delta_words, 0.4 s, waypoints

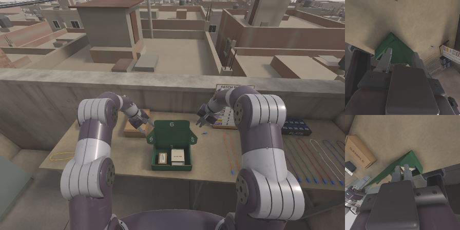R 148 570 526, -28 94 21, 84 34 -43, 11. L -144 633 546, 38 92 10, 74 -36 57, 57. Base. Camera 837, 0 69 72, 100 0 0

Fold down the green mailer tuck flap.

R left 26 up 45 near 3 tipaway 5 ccw 13 tipright 10 close 11 L away 1 B500500500
